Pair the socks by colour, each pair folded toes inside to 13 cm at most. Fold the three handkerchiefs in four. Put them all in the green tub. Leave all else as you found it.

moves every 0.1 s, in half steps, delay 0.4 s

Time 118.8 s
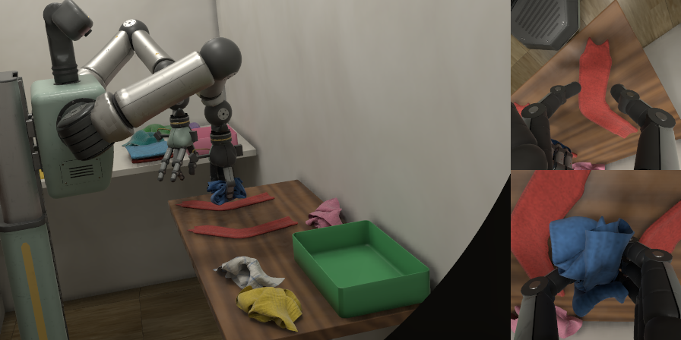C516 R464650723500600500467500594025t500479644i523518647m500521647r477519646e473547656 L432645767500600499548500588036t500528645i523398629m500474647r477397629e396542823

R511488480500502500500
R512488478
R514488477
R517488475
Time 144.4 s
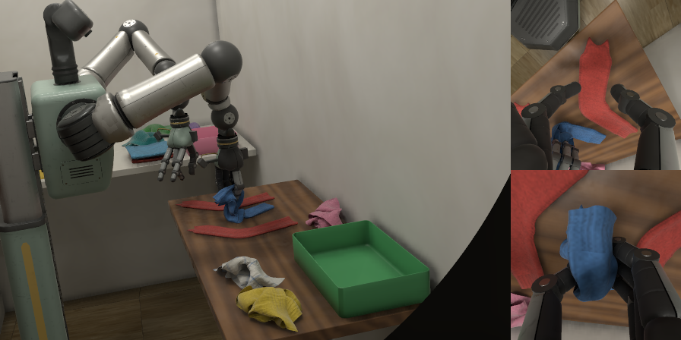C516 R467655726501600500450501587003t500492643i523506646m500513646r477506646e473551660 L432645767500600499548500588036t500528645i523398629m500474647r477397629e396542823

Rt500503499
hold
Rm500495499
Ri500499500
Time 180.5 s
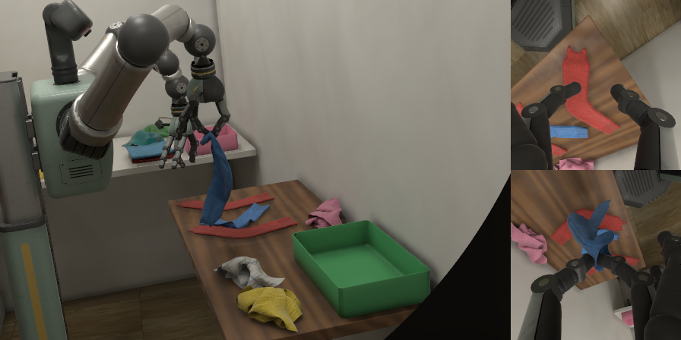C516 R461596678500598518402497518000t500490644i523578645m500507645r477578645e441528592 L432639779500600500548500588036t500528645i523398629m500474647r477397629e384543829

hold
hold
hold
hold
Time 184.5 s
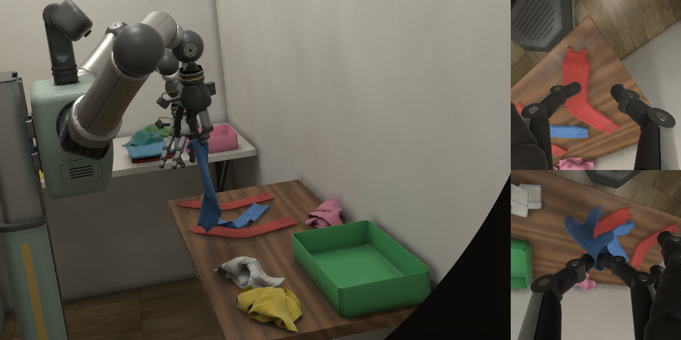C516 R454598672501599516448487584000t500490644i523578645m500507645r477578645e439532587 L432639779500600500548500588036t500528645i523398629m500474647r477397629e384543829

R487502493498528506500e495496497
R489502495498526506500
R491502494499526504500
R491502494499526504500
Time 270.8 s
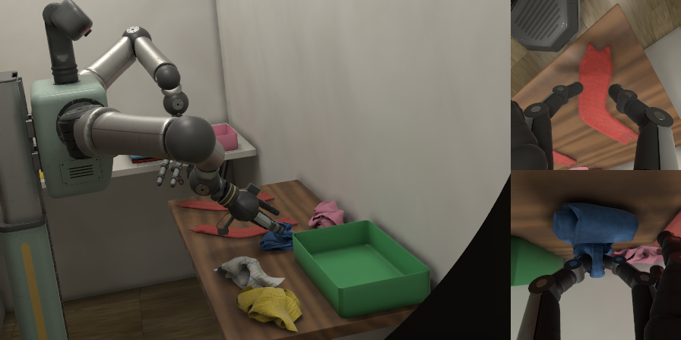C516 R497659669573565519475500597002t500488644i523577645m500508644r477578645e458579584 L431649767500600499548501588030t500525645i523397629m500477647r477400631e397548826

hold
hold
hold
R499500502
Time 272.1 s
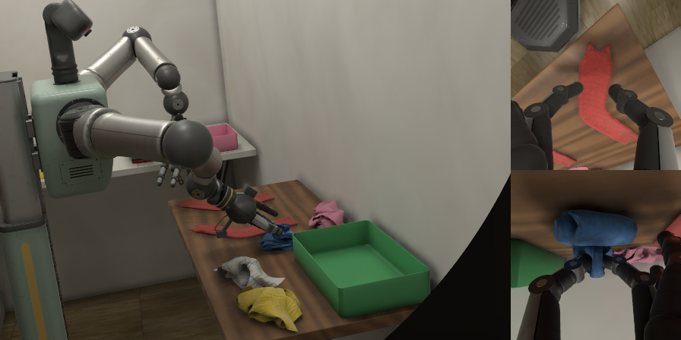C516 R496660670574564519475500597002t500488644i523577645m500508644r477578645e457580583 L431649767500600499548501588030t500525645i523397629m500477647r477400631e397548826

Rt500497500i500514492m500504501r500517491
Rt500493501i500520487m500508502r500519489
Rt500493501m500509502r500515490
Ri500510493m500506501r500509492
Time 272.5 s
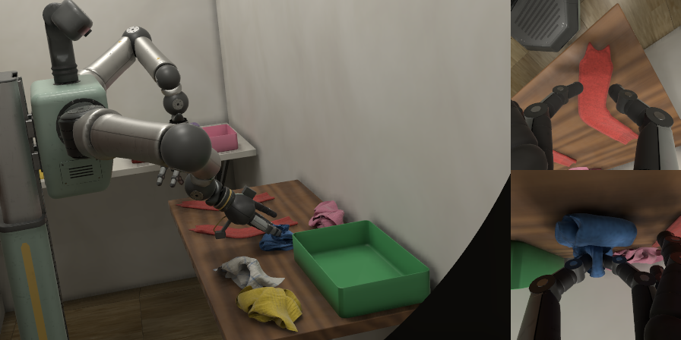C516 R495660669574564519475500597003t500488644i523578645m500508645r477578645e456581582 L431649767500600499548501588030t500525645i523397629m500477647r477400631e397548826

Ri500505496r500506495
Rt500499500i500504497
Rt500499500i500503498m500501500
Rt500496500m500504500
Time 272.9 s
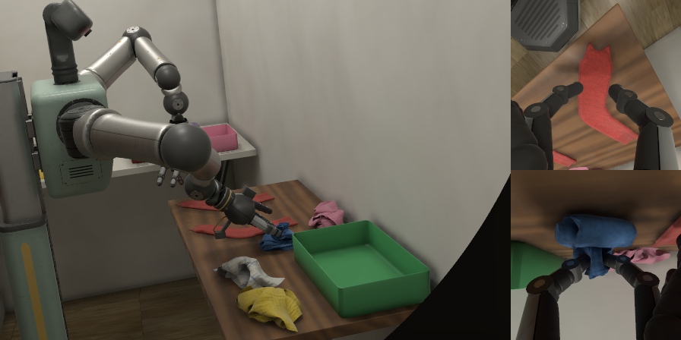C516 R495660669574564519475500597016t500482645i523597633m500516647r477598633e456581582 L431649767500600499548501588030t500525645i523397629m500477647r477400631e397548826

hold
hold
hold
hold
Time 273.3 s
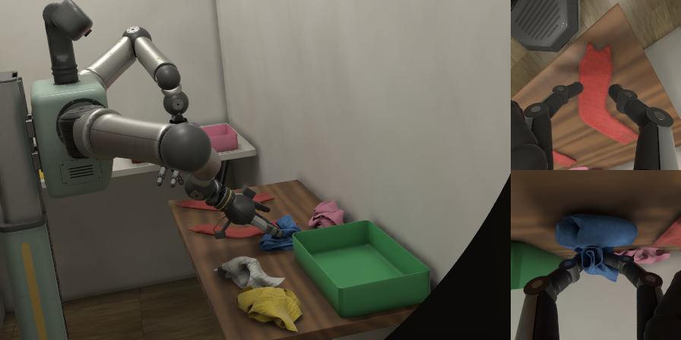C516 R495660669574564519475500597021t500480645i523603629m500519647r477602630e456581582 L431649767500600499548501588030t500525645i523397629m500477647r477400631e397548826

Rt500499500m500501500
R498496499t500496500m500504500
hold
hold
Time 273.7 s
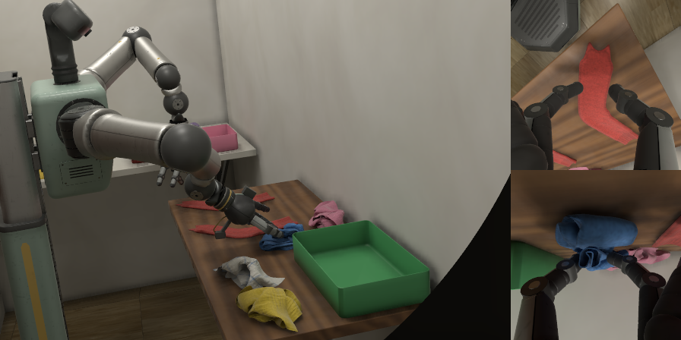C516 R495660669574564519475500597026t500477645i523603629m500521647r477602629e456581582 L431649767500600499548501588030t500525645i523397629m500477647r477400631e397548826

hold
hold
Rt500499500m500501500
Rt500496500m500504500
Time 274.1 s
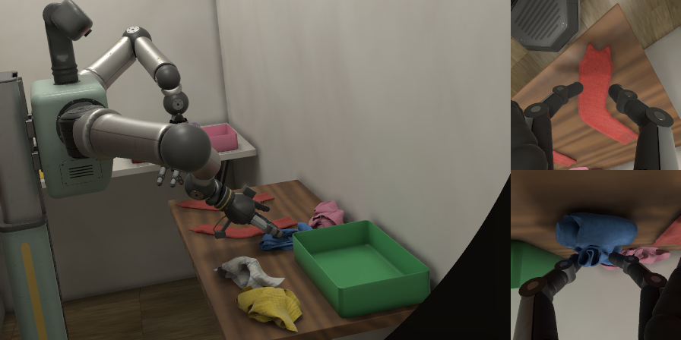C516 R495660669574564519475500597033t500474645i523603629m500524647r477602629e456581582 L431649767500600499548501588030t500525645i523397629m500477647r477400631e397548826

hold
R498496501
hold
R498498499
R498498499499500502500t500499500
R498494501497500510500
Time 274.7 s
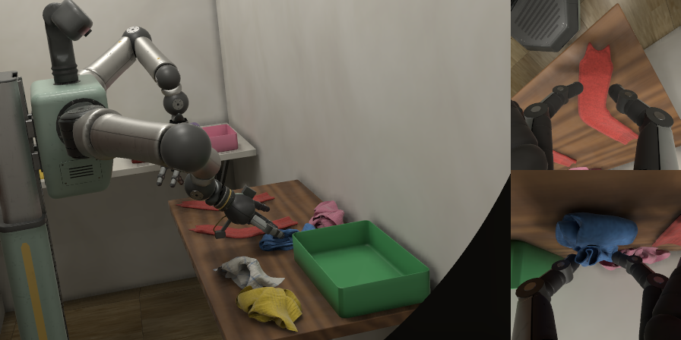C516 R495660669574564519475500597040t500470645i523603629m500528647r477602629e456581582 L431649767500600499548501588030t500525645i523397629m500477647r477400631e397548826

R501486504495498517500
R507474504493500525500
R508464502492500529500t500501500m500499500
R510458501492500531500
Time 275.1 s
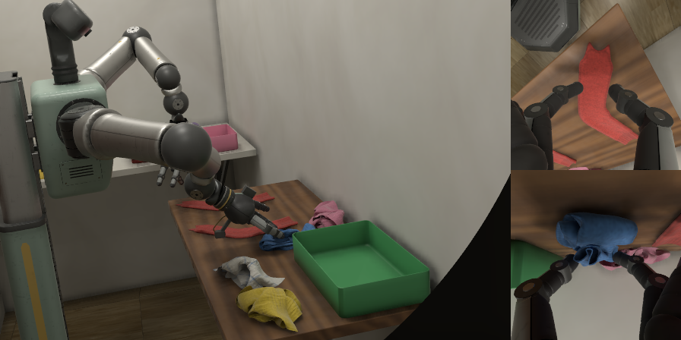C516 R495660669573566519475500597042t500469645i523603629m500529647r477602629e458580585 L431649767500600499548501588030t500525645i523397629m500477647r477400631e397548826

R510460503492500531500t500502500
R512468503490500530500m500499500
R514476504490500530500t500502500m500498500
R515486506492498529500m500498499
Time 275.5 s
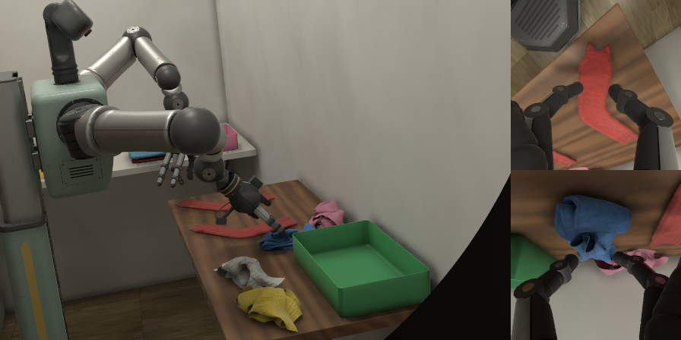C516 R496654670559579517474500596042t500469645i523603629m500529647r477602629e461571589 L431649767499600499548501588030t500525645i523397629m500477647r477400631e397548826

R517492506492498529500t500505499i500499501m500493498r500499501e517478531
R519496505492498529500t500502500i500500499m500498500r500500499e519470540
R523494508493498527500t500504500m500496501e519468546
R525496508491498527500t500505500i500501499m500497501r500501499e522476549
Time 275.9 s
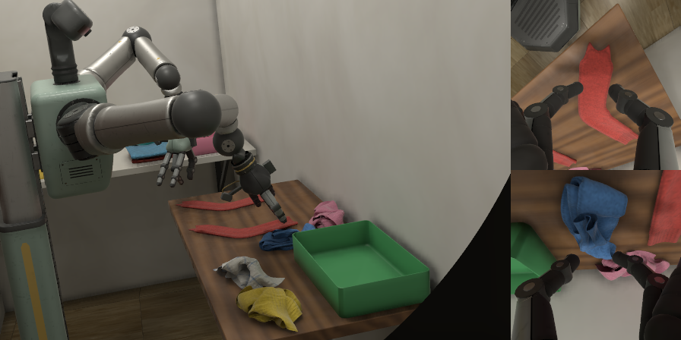C516 R499649670540591511473500596039t500471645i523603629m500527647r477602629e463565593 L431649767500600499548501588030t500525645i523397629m500477647r477400631e397548826

R525496507491498527500t500505500m500495500e524478558
R527498507491498527500t500505500m500495500e525480564
R529498508494498523500t500505500m500495500e522482566
R517496506496498515500t500505500m500496500
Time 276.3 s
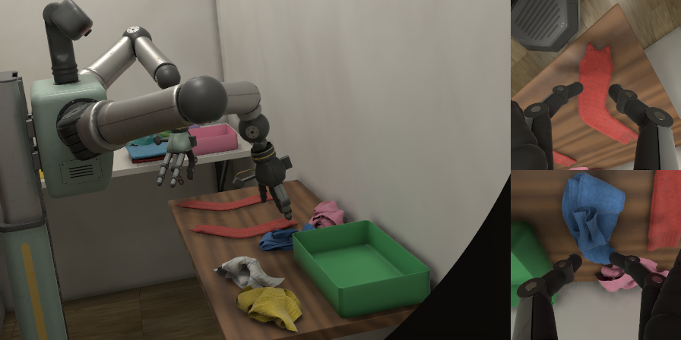C516 R504648671519598506472500596031t500474645i523600632m500523647r477599632e467559602 L431649767500600499548501588030t500525645i523397629m500477647r477400631e397548826

Rt500503499m500496498
Rt500506498i500499501m500491497r500499500
R499498498t500501500i500502498m500499500r500502498
Rt500502500i500501499m500497500r500502498
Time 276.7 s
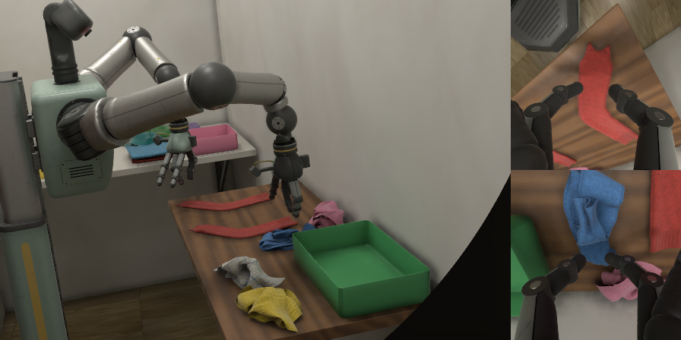C516 R509648673500600501470500596019t500480645i523601631m500517647r477601631e471555614 L431649767500600499548501588030t500525645i523397629m500477647r477400631e397548826

R500500500t500497501i500503497m500505502
R505504503500498500500m500505501r500504496
R511506505500496500500
R516508508501494498500t500495500m500506500
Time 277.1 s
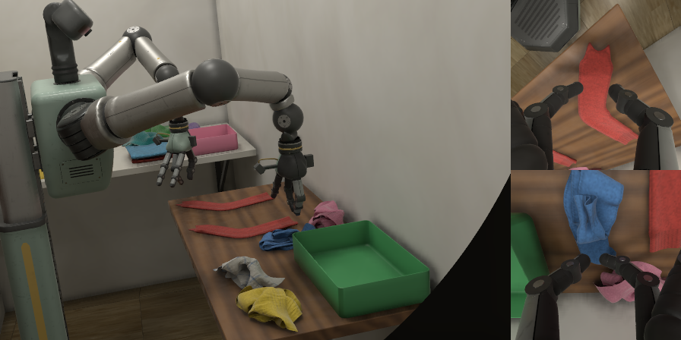C516 R510648673499600500470500595010t500484644i523600631m500512645r477599633e472555614 L431649767500600499548501588030t500525645i523397629m500477647r477400631e397548826

R520512509501492498500t500498500m500502500
R524514510500490500500t500495500m500504500
R526514513500490500500t500498500m500502500
R526514513500490500500t500495500m500505500
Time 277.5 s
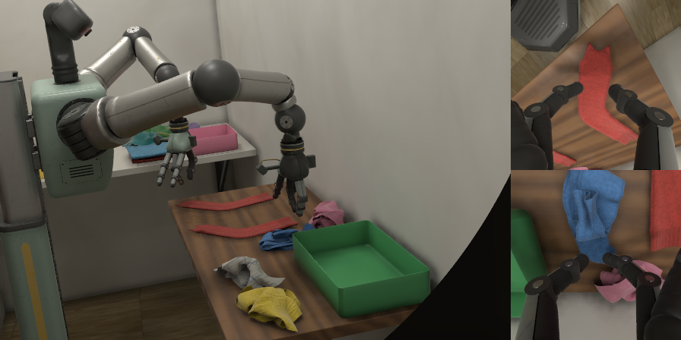C516 R512649674499600500468500595017t500482645i523600631m500517646r477599633e473556616 L431649767500600499548501588030t500525645i523397629m500477647r477400631e397548826

R522512510500492500500t500498500m500502500
R518510509501494498500t500495500m500504500
R515506506501494498500t500493500m500507500
R508502502t500493500m500507500
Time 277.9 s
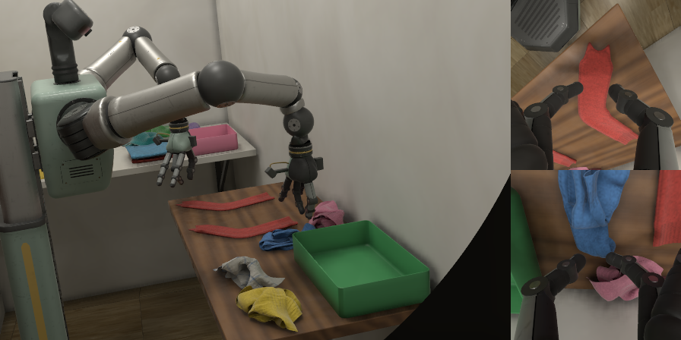C516 R518653677499600500461500592026t500477645i523600631m500521646r477599633e475558622 L431649767500600499548501588030t500525645i523397629m500477647r477400631e397548826

hold
hold
hold
hold
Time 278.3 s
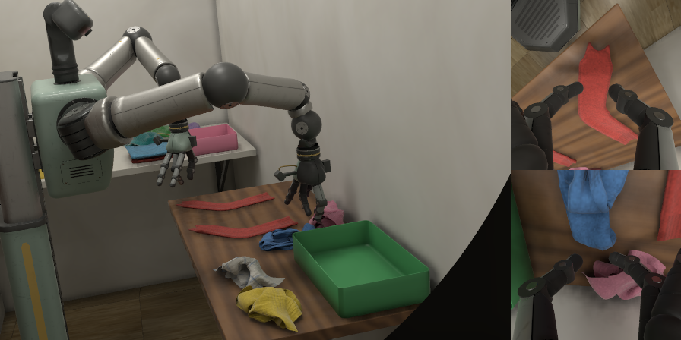C516 R521655678499600500457500590037t500472645i523600631m500527647r477599633e476559625 L431649767500600499548501588030t500525645i523397629m500477647r477400631e397548826

hold
R496500499500494500500
R496500499501488502500i500502498
R496498499503484503500t500504499m500494499r500503497
R496498499503482503500t500501500m500499500r500504496
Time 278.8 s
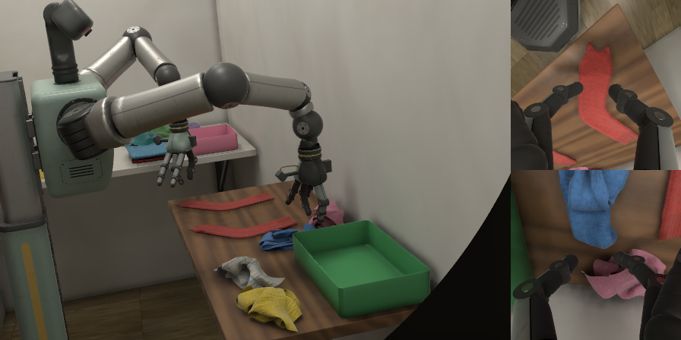C516 R522655678500600500457500590044t500469645i523600631m500530647r477599633e476559625 L431649767500600499548501588030t500525645i523397629m500477647r477400631e397548826

R496498499503478505500t500502500m500497500r500504496
R497500497503476505500t500505499i500501499m500493498r500502498
R496500499503474505500t500500501i500503497m500499500r500504496
R496500499503472505500t500503500i500502498m500496500r500504497e500494515
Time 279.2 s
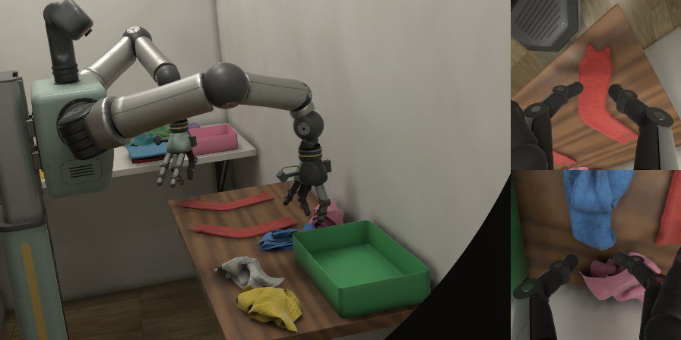C516 R521655678498600502447497585039t500470644i523599632m500527646r477598633e476559625 L431649767500600499548501588030t500525645i523397629m500477647r477400631e397548826

R494500498505470505500t500500501i500504496m500502501r500502498
R495500497505470505500t500501500m500501501r500505496
R497500497505468505500t500501500i500503498
R496502499502466507500t500502500i500504496m500499500
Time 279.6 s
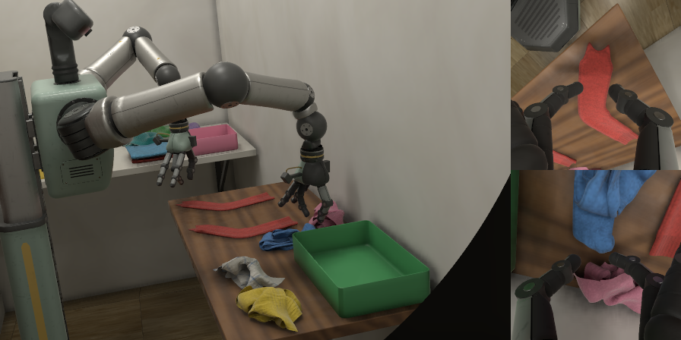C516 R521655678493600503432493573035t500472645i523599633m500524646r477598633e476558626 L431649767500600499548501588030t500525645i523397629m500477647r477400631e397548826

R496502499502466507500m500496499r500501499
R496502499504466507500t500505499i500499501m500491498r500497503
R496502499505466505500t500502500i500502499m500499500r500500499
R498504499505466505500t500503499i500500501m500497499r500499500
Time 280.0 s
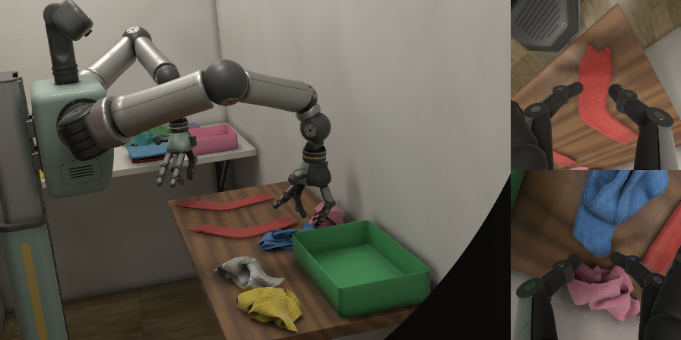C516 R520656678487599504417487554034t500473645i523600632m500525647r477602630e476557628 L431649767500600499548501588030t500525645i523397629m500477647r477400631e397548826

R498504499504466507500t500500501i500501499m500502501r500502498
R498504499504466507500t500501500m500499500r500502499
R498504499505468505500t500504499i500498501m500494499r500499501
R498504499503472505500t500502500i500501499m500500501r500500501e506514526
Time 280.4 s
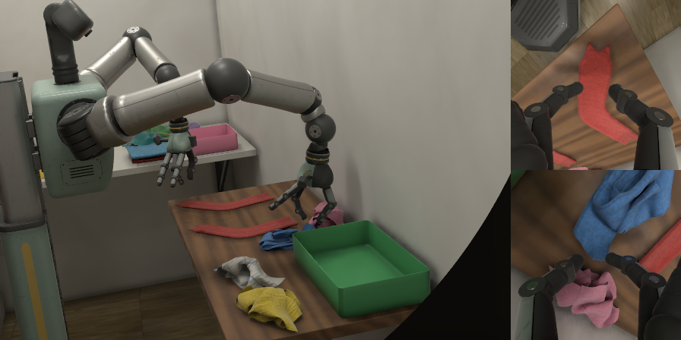C516 R519657678482598503407481531026t500476644i523602630m500520646r477601630e477557632 L431649767500600499548501588030t500525645i523397629m500477647r477400631e397548826

R498506499501482502500t500503500i500501500m500498500r500499501
R496510499t500500501i500502498m500502501r500501499
R496512499r500501499
R496512499i500501499
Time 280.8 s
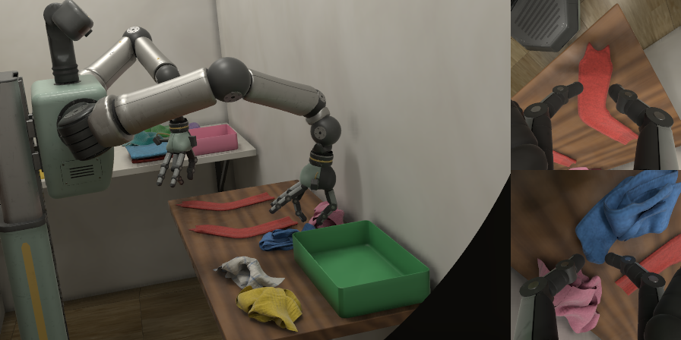C516 R520658678476597501403476507021t500478644i523601631m500517646r477601630e477558638 L431649767500600499548501588030t500525645i523397629m500477647r477400631e397548826

R498512499i500504496
R498512499t500501500i500504496
R499512498
R499512498
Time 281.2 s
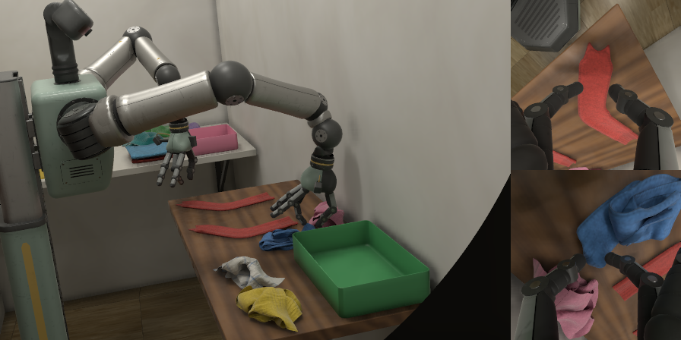C516 R519661677476597501403476504023t500478645i523600632m500519646r477602629e478560638 L431649767500600499548501588030t500525645i523397629m500477647r477400631e397548826

R498510499
R496508499
hold
hold
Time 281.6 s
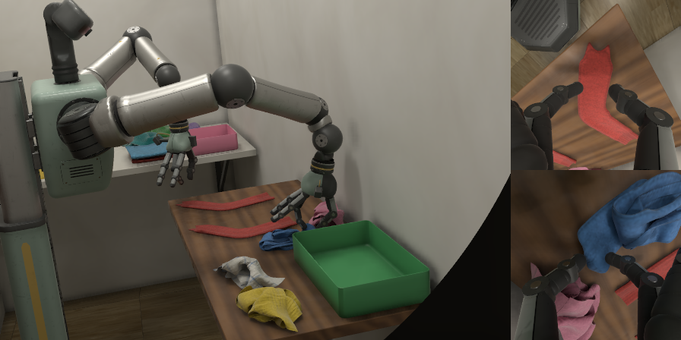C516 R519664677476597501403476505022t500479645i523600632m500519646r477603629e478562639 L431649767500600499548501588030t500525645i523397629m500477647r477400631e397548826

R498498499
hold
hold
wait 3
R498500499
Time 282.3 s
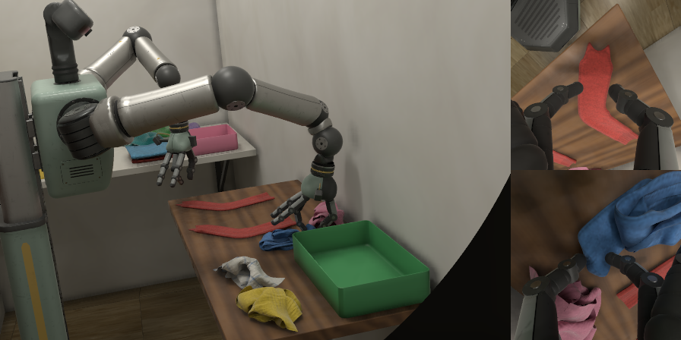C516 R519665677476597501403476505022t500479645i523600632m500519646r477603629e479563639 L431649767500600499548501588030t500525645i523397629m500477647r477400631e397548826

R496502499
R496502499
R496502499
R498502499
R496502499
R496502499
R496502499
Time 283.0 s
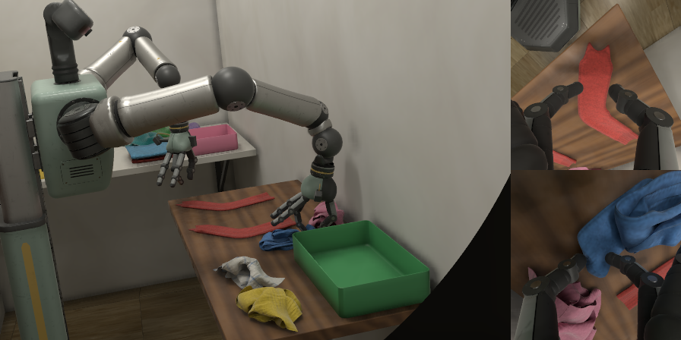C516 R519666677476597501403476505022t500479645i523600632m500519646r477603629e479563638 L431649767500600499548501588030t500525645i523397629m500477647r477400631e397548826

R498502499
Rt500501500i500503497m500499500
R496502499t500504499i500502498m500494498r500498502
R496502499t500507498i500499501m500489497r500494505
Rt500508497i500496504m500488496r500494505
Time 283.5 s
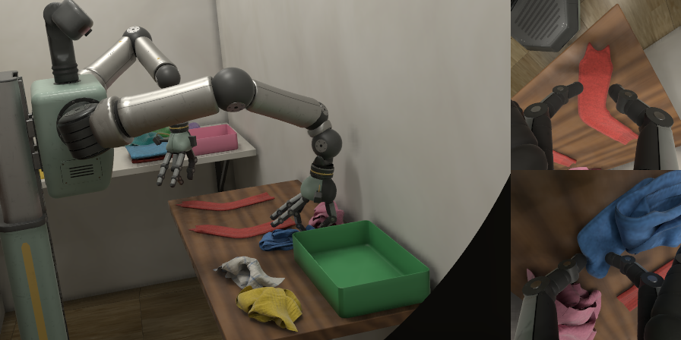C516 R519666678476597501403476505021t500480645i523600632m500519646r477603629e479563638 L431649767500600499548501588030t500525645i523397629m500477647r477400631e397548826

Rt500507498i500494505m500491497r500494505
Rt500506499i500494505m500494498r500494505
R498500499i500494504r500493505
R496502499t500502500m500498500r500493505
R496502499t500501500i500499500m500500501r500494504
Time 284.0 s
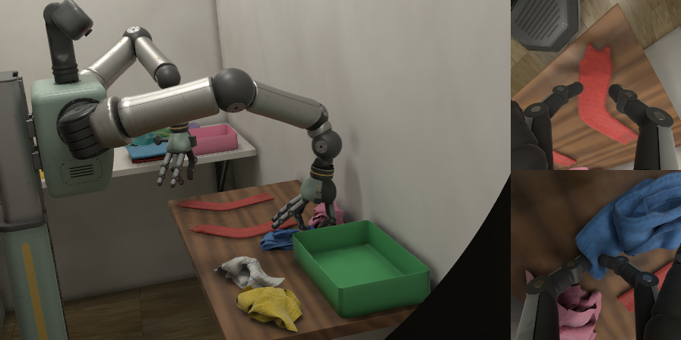C516 R519667678476597501403476505003t500487643i523595636m500508643r477597634e479564638 L431649767500600499548501588030t500525645i523397629m500477647r477400631e397548826

R496502499t500500501i500505497m500501501
Rt500499501i500508494m500501501r500500499
Ri500509493m500502501r500503498
Ri500508494r500504497
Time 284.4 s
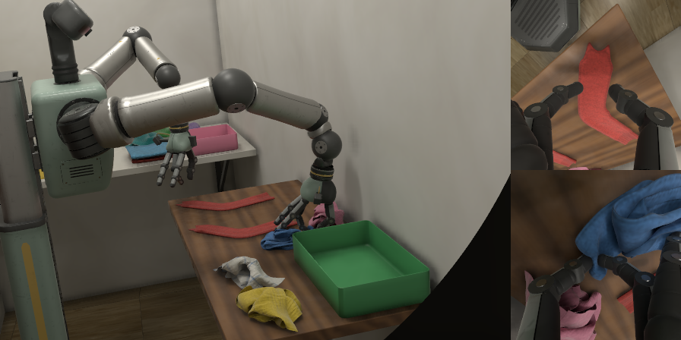C516 R519667678476597501403476505003t500488643i523586642m500509644r477589640e479564638 L431649767500600499548501588030t500525645i523397629m500477647r477400631e397548826

Rt500498501i500507495m500502501r500508495
Ri500512490r500512491
Rt500501500i500509492m500496499r500508494
Rt500504499i500503497m500491497r500501499
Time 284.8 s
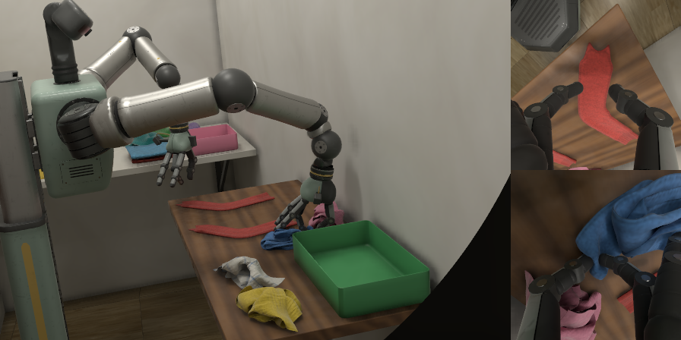C516 R519667678476597501403476505004t500488643i523590639m500510645r477590639e479564638 L431649767500600499548501588030t500525645i523397629m500477647r477400631e397548826

Rt500505498i500498502m500489496r500495504
R497500497t500505498i500496503r500493505
Rt500505498i500496503r500494505
R498502499r500493505
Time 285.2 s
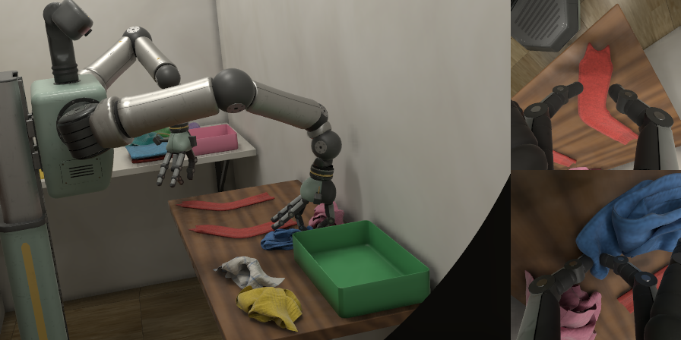C516 R519667678476597501403476505002t500489643i523596635m500509645r477599632e479564638 L431649767500600499548501588030t500525645i523397629m500477647r477400631e397548826

R498502499i500496502r500493504
Rr500495503
Ri500498501r500495503
Ri500494503r500494503
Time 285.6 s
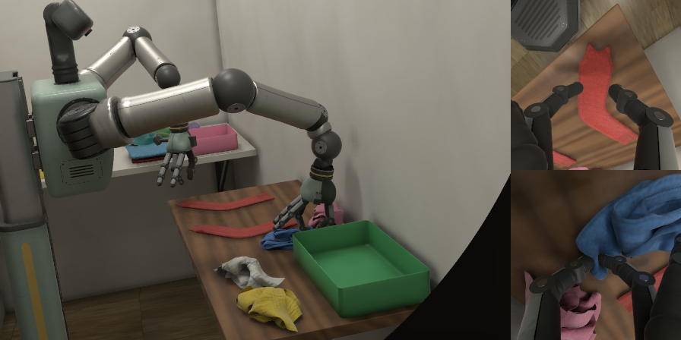C516 R519667678476597501403476505001t500489643i523592638m500508645r477592638e479564638 L431649767500600499548501588030t500525645i523397629m500477647r477400631e397548826

Ri500493504
hold
Ri500495502r500496502
Ri500497501
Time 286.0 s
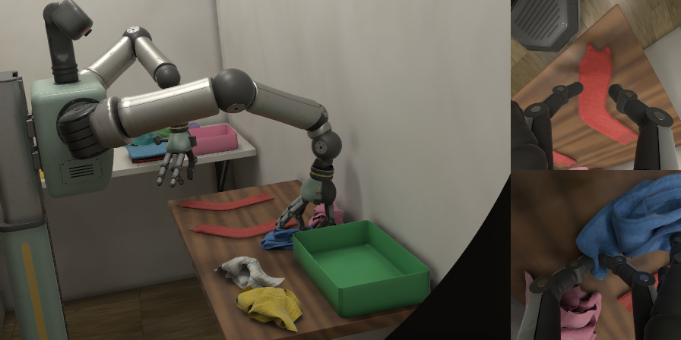C516 R519667678476597501403476505001t500489643i523587641m500508645r477584642e479564638 L431649767500600499548501588030t500525645i523397629m500477647r477400631e397548826

Ri500497501r500497501
hold
hold
R496494499500498500500
R495488497501496498500e499498496
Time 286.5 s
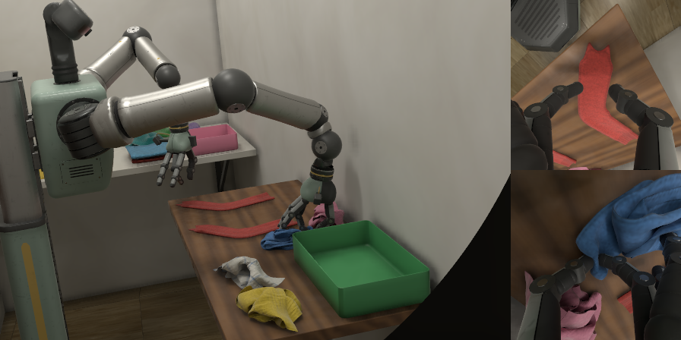C516 R519667678476597501403476505001t500489643i523579645m500508645r477578645e479564638 L431649767500600499548501588030t500525645i523397629m500477647r477400631e397548826

R493480496501494496500e499496489
R491476496499494496500e499496489
R491474496499494496500
R489476495499492496500
R487478495499492496500
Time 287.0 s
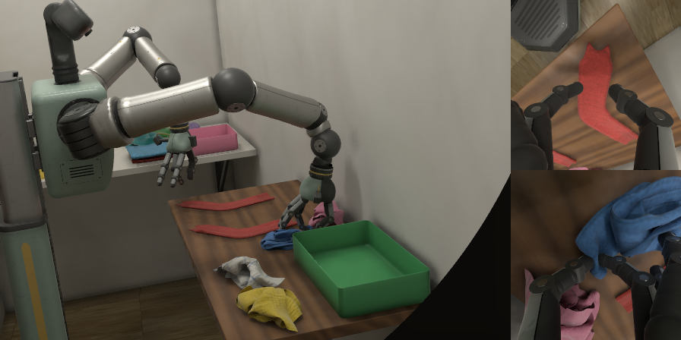C516 R518665677477597500403477502001t500489643i523578645m500508645r477578645e479563636 L431649767499600499548501588030t500525645i523397629m500477647r477400631e397548826

R485482494500492494500
R484486492500490492500
R483488494503488490500m500491496
R479490493503488490500
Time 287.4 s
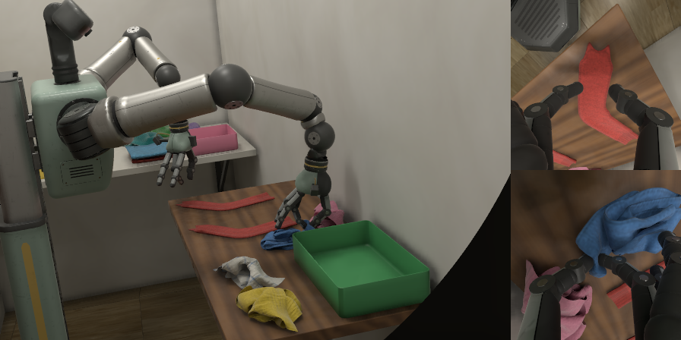C516 R516660676481598498402481497001t500489643i523578645m500508645r477578645e477560632 L431649767500600499548501588030t500525645i523397629m500477647r477400631e397548826

R479492493503490490500
R479494493503490490500
R479494493503490490500
R481496493502492492500
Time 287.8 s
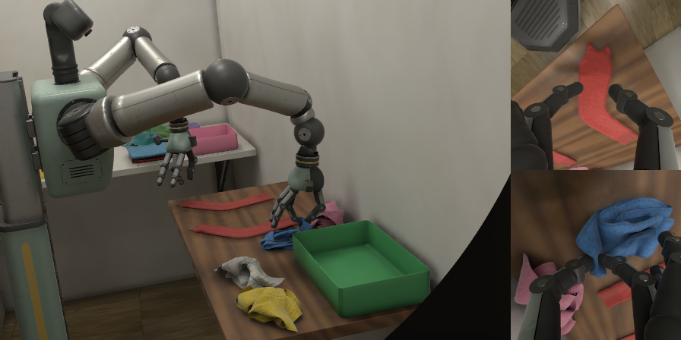C516 R513658675488599498401488488001t500489643i523578645m500508645r477578645e475556625 L431649767500600499548501588030t500525645i523397629m500477647r477400631e397548826

R485498494501496496500
R490498497501498498500
hold
hold
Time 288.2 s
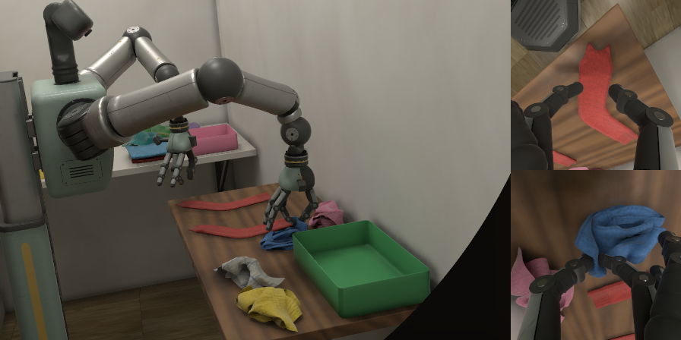C516 R509657673495600499402495481001t500489643i523578645m500508645r477578645e473555619 L431649767500600499548501588030t500525645i523397629m500477647r477400631e397548826

hold
hold
hold
R499500498
hold
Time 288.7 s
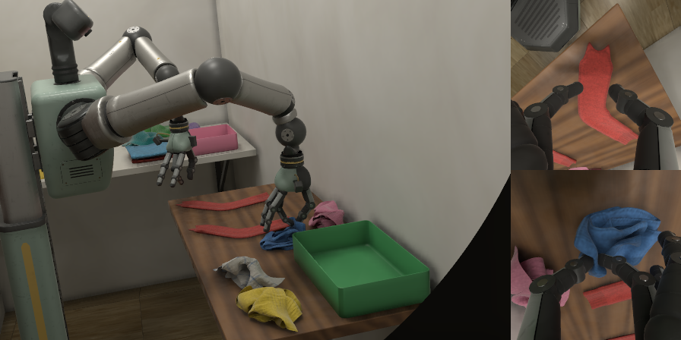C516 R508657673496600499402496480001t500489643i523578645m500508645r477578645e473555618 L431649767500600499548501588030t500525645i523397629m500477647r477400631e397548826

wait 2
R492498498501498498500
R487498495501498496500
R483498494502496494500
R481500493502496492500
R479502493502496492500
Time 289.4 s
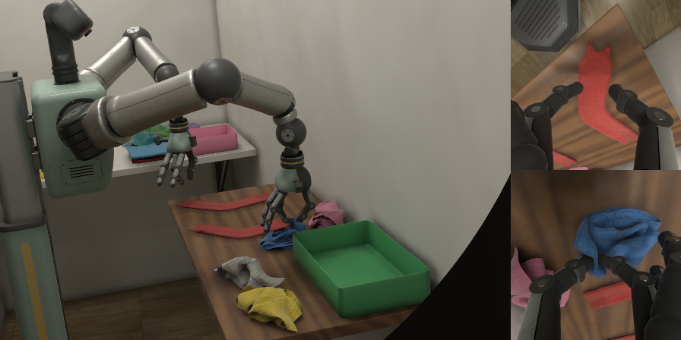C516 R508657673496600499402496480001t500489643i523578645m500508645r477578645e473555617 L431649767500600499548501588030t500525645i523397629m500477647r477400631e397548826

R479504493502494494500
R479506493502494492500
R479506493502494492500
R481504495502496494500e497516481
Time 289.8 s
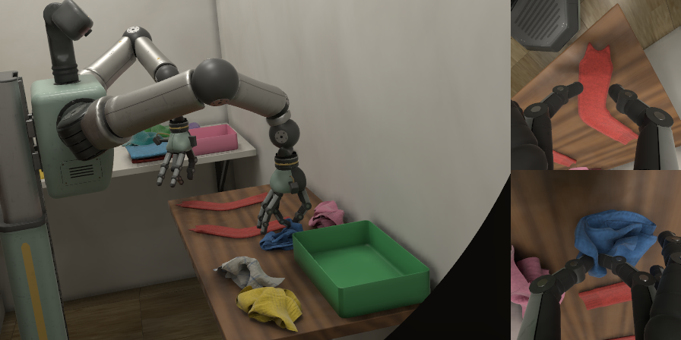C516 R505657672501600500403501478001t500489643i523578645m500508645r477578645e471555612 L431649767500600499548501588030t500525645i523397629m500477647r477400631e397548826

R483504495e500520485
R483508494500498500500
R486508496501496498500
R488508497
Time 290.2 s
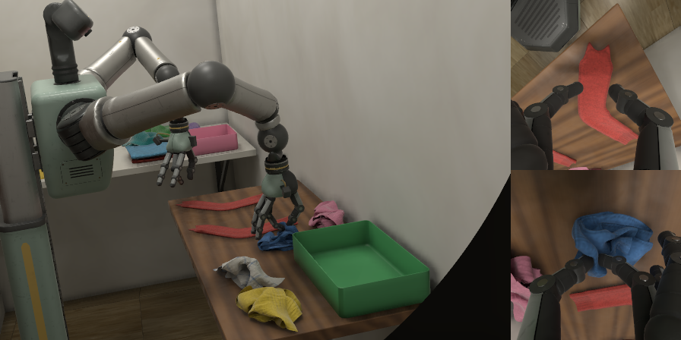C516 R501659670506600502404506473001t500489643i523578645m500508645r477578645e469556607 L431649767500600499548501588030t500525645i523397629m500477647r477400631e397548826

R488508497500498500500
R490506497500498500500
R492506498
hold
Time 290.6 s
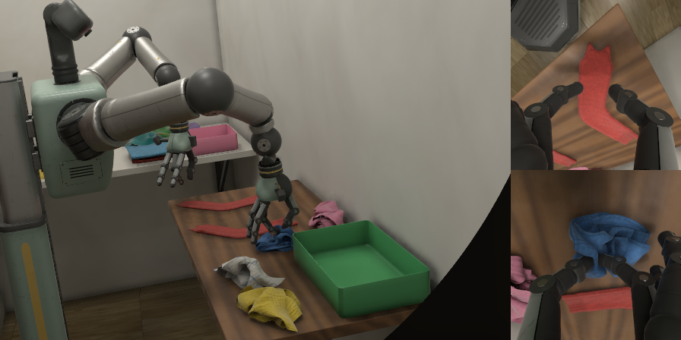C516 R498660670508600503405508471001t500489643i523578645m500508645r477578645e469559605 L431649767499600499548501588030t500525645i523397629m500477647r477400631e397548826

hold
hold
hold
R496502499
